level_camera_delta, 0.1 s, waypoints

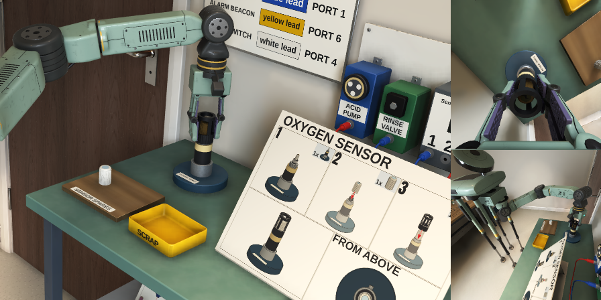R 13 558 1327, 0 100 0, -97 0 -23, 40. Base. Camera 688, 4 41 91, 99 -11 0

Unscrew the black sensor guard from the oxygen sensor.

R500500500500421500491 B500500500
